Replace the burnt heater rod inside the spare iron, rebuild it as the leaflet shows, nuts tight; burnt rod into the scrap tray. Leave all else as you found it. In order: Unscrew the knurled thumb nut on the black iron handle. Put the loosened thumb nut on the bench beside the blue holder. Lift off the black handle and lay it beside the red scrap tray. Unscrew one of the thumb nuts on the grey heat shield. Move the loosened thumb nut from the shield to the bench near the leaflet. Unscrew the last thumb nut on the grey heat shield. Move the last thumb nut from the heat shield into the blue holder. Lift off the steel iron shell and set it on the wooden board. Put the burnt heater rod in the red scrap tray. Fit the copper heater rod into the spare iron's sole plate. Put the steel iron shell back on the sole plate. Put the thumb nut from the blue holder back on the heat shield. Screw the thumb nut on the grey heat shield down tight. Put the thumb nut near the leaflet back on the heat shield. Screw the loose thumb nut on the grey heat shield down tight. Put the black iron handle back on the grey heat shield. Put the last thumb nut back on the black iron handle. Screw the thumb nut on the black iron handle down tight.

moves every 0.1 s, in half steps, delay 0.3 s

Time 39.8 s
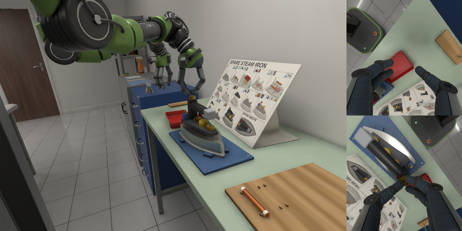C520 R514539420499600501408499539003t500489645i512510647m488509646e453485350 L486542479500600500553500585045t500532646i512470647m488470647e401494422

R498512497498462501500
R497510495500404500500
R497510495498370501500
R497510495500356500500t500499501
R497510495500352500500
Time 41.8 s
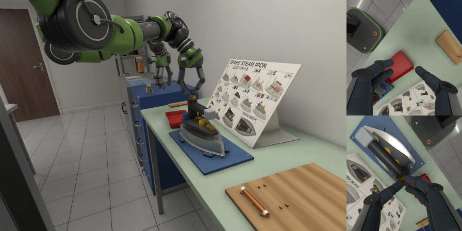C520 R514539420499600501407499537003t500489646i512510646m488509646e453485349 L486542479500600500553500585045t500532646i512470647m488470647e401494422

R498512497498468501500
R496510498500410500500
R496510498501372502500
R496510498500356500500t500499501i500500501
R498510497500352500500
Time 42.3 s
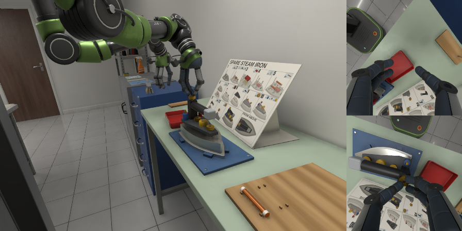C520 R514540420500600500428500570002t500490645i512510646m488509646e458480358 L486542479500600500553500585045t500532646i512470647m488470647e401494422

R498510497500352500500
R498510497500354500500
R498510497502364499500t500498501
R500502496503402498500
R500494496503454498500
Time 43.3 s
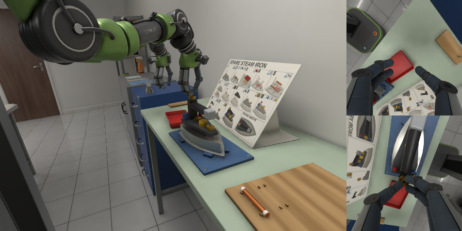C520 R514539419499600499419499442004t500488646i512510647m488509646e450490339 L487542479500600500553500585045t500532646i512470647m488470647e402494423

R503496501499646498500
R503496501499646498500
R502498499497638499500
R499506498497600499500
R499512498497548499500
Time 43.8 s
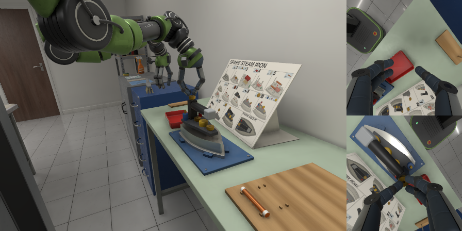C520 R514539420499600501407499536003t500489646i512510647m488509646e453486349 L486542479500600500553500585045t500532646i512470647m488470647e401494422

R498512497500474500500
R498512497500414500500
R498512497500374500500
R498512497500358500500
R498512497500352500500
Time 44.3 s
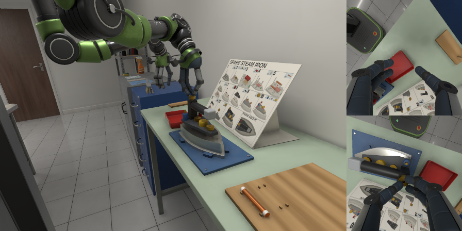C520 R514540420500600500429500571003t500489645i512509647m488509646e458480358 L486542479500600500553500585045t500532646i512470647m488470647e401494422

R500512496500352500500
R500512496502354499500
R500510496502362499500
R501502497502398496500t500499501
R501494497502440496500
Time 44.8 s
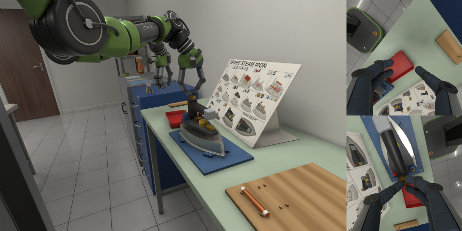C520 R514540420499600499402499480003t500490645i512510647m488509646e451487345 L486542479500600500553500585045t500532646i512470647m488470647e402494423

R501492497
hold
hold
hold
hold
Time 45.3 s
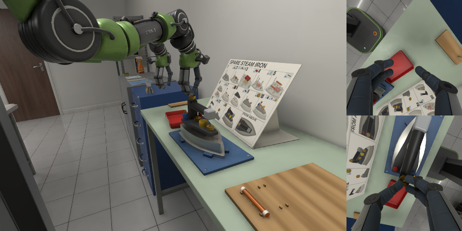C520 R514539420500600499427500431003t500489646i512510647m488509646e450490338 L487542479500600500553500585045t500532646i512470647m488470647e402494423

hold
R499500498500546500500
R499500498501594502500
R498498501500630500500
R500496500501642497500
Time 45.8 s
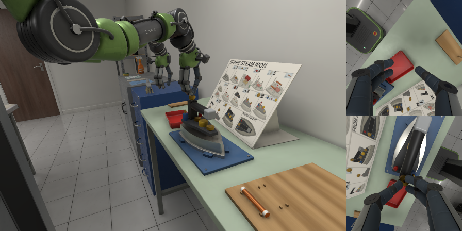C520 R514539419500600500427500432003t500489646i512510647m488509646e449490338 L486542479500600500553500585045t500532646i512470647m488470647e401494422

R501496502501644497500
R500496500499646498500
R500498500499646498500
R501498497497640499500
R501506497497600499500
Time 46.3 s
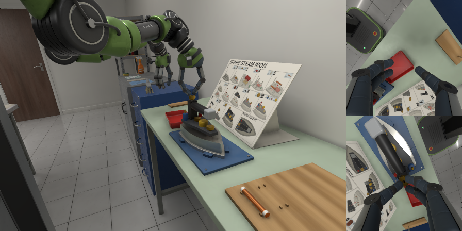C520 R514539420499600501401499515003t500489646i512510647m488509646e451487346 L486542479500600500553500585045t500532646i512470647m488470647e401494422

R500512496497548499500
R498514497498474501500
R495512496500414500500
R497512495500374500500
R497512495500358500500
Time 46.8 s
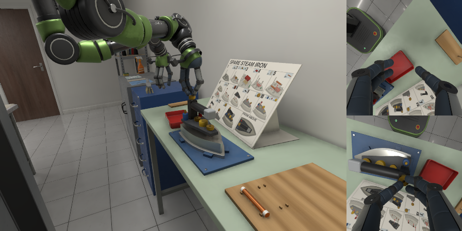C520 R514540420501600500436500577003t500490645i512510647m488509646e458480359 L486542479500600500553500585045t500532646i512470647m488470647e401494422

R497512495498354501500
R497512495500352500500
R499512494500354500500i500500499
R500510496502360499500
R500502496502398496500
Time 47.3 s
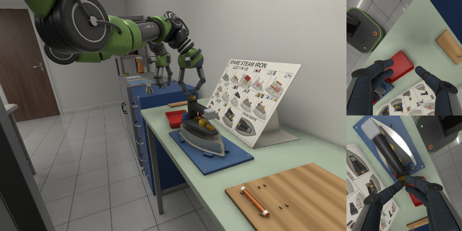C520 R514540420499600500400499501003t500490645i512510647m488509646e452486348 L486542479500600500553500585045t500532646i512470647m488470647e402494423

R500494496502446496500i500500501
R498492497502518499500i500500501
R498492497500578500500t500498501
R497494499500620500500
R498496501501638497500
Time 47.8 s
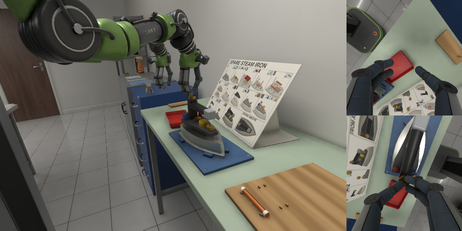C520 R514540420500600499425500434002t500490645i512510646m488509646e450490339 L487542479500600500553500585045t500532646i512470647m488470647e402494423

R501496502501644497500t500501500
R503496501501646497500
R502496499499646498500
R502498499499642498500
R501504497497604499500
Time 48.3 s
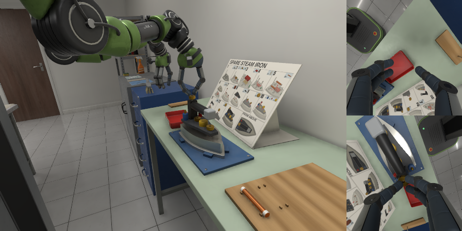C520 R513539420499600500401499513003t500489646i512510647m488509646e451487346 L486542479500600500553500585045t500532646i512470647m488470647e401494422

R498512497497554499500
R498514497498482501500
R495512496500420500500t500499500
R495512496500378500500
R497512495500358500500
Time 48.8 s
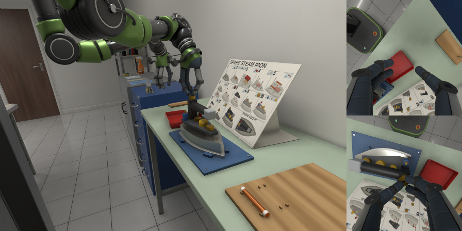C520 R514540420501600500436500577002t500490645i512510647m488509646e458480359 L486542479500600500553500585045t500532646i512470647m488470647e401494422

R497512495498352501500t500499500
R499512494500352500500
R500510496500354500500t500498501
R500510496502358499500
R501502497502394496500
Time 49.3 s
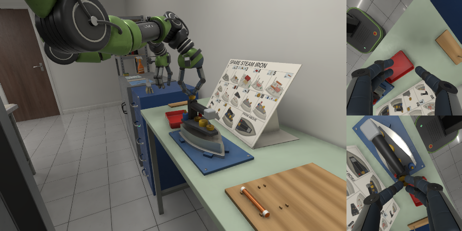C520 R514540420499600500400499503002t500490645i512509646m488509646e452486348 L486542479500600500553500585045t500532646i512470647m488470647e402494423

R501494497t500498502
R501492497503510498500
R501492497502572499500
R499494498500616500500
R498496501501638497500
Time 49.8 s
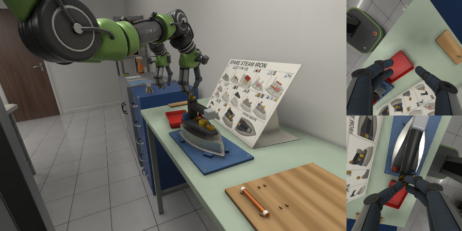C520 R514540420500600499425500434003t500490645i512510647m488509646e450490339 L486542479500600500553500585045t500532646i512470647m488470647e402494423

R498496501501644497500t500501500
R500496500501646497500t500501499
R502496499499646498500
R502498499499644498500
R501504497497610499500
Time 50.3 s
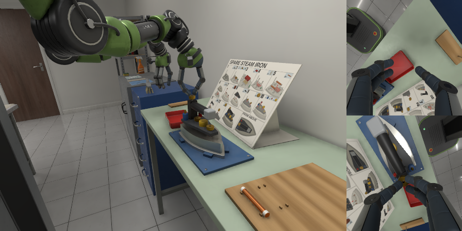C520 R513539420499600500401499511004t500488646i512510647m488509646e451487346 L486542479500600500553500585045t500532646i512470647m488470647e401494422

R501512497497560499500
R498512497498488501500
R498512497498424501500
R498512497500380500500
R498512497500360500500
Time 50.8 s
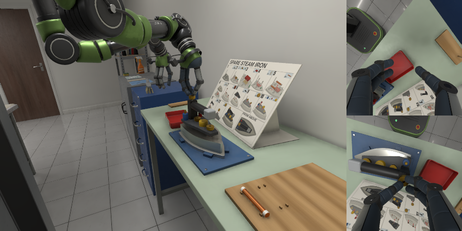C520 R514540420500600500435500576003t500490645i512509646m488509646e458480359 L486542479500600500553500585045t500532646i512470647m488470647e401494422

R497512495500354500500
R499510494500352500500
R500510496500354500500t500499501
R500510496502358499500
R501504497503390498500t500499502
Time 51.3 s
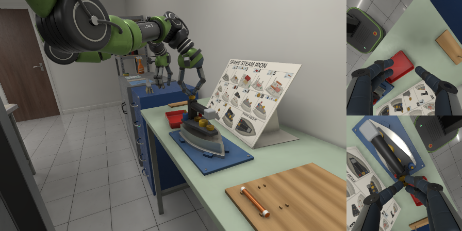C520 R514540420499600500400499505003t500490645i512510646m488509646e452486349 L486542479500600500553500585045t500532646i512470647m488470647e402494423

R500496496503432498500
R501492497t500498502
hold
R499494498
Rt500500499
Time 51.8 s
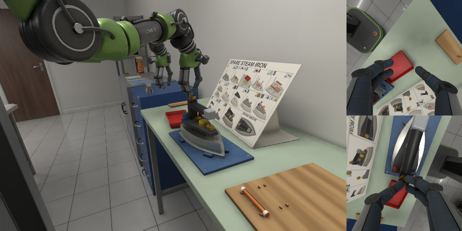C520 R514539420500600499426499432003t500490646i512510647m488509646e450490339 L487542479500600500553500585045t500532646i512470647m488470647e402494423

hold
hold
R499500498500546500500
R499500498500592500500
R500498500500628500500
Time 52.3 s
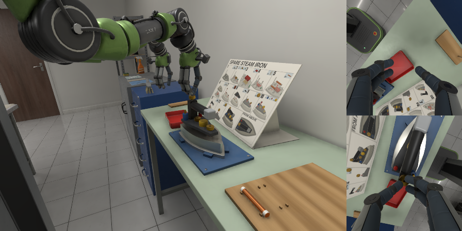C520 R514539420500600500427500431003t500489646i512510647m488509646e450490338 L486542479500600500553500585045t500532646i512470647m488470647e401494422

R500496500501642497500
R501496502500646496500
R500496500498646497500
R500496500499646498500
R501498497499638498500
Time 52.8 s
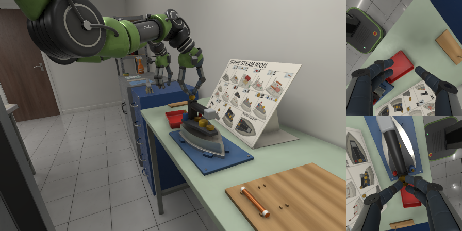C520 R514539419498600500400498494003t500489646i512510647m488509646e451488344 L486542479500600500553500585045t500532646i512470647m488470647e401494423

R501506497497600499500
R500514496497548499500
R498514497498476501500
R496512498498414501500
R497512495498374501500
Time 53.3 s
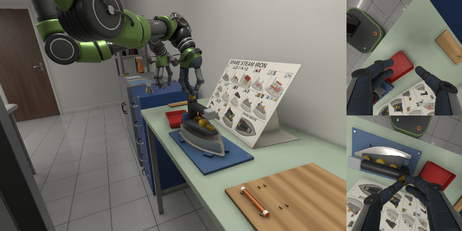C520 R514540420500600501434500576003t500489645i512510647m488509646e457480357 L487542479500600500553500585045t500532646i512470647m488470647e401494422

R497510495500358500500
R499510494500354500500
R500510496502352499500
R500510496502354499500
R500510496503360498500t500499501
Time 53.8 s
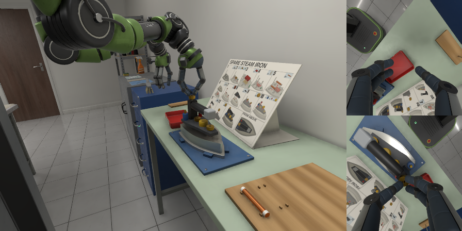C520 R514540420499600500402499521003t500490645i512510647m488509646e454485351 L486542479500600500553500585045t500532646i512470647m488470647e401494423

R500502496502398496500
R501494497502446496500i500499500
R499492498502518499500
R499492498502578499500t500499501
R497494499502620499500
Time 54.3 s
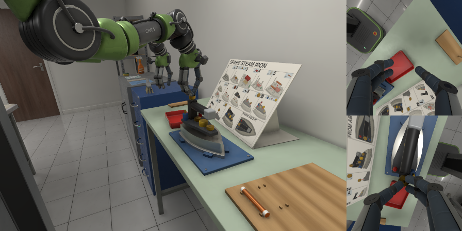C520 R514540420500600499423499436003t500490645i512510647m488509646e450490339 L486542479500600500553500585045t500532646i512470647m488470647e402494423

R499496498501638497500
R500496500501644497500t500500499
R502496499499646498500
R503496501499646498500
R502498499497642499500
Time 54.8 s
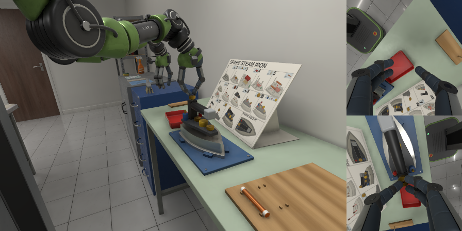C520 R513539419499600500400499492003t500489646i512509647m488509646e450488343 L486542479500600500553500585045t500532646i512470647m488470647e401494422

R499504498497604499500
R498512497497554499500
R498512497500482500500
R498510497500420500500
R498510497500378500500t500500501
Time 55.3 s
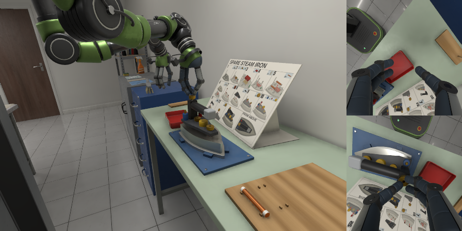C520 R514540420500600500434500575003t500489645i512509647m488509646e457480358 L487542479500600500553500585045t500532646i512470647m488470647e401494423

R498510497500358500500i500501500
R500510496500352500500
R498510497500352500500t500500501
R498510497502352499500i500500501
R498508497502356499500
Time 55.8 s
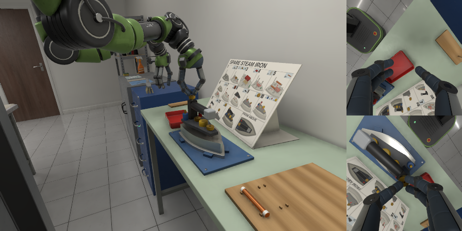C520 R514540420499600500403499523003t500490645i512510646m488509646e454484351 L486542479500600500553500585045t500532646i512470647m488470647e401494422

R498502497503394498500t500498502
R499494498502444496500
R499492498502516499500
R499492498500578500500t500498501
R499494498502620499500
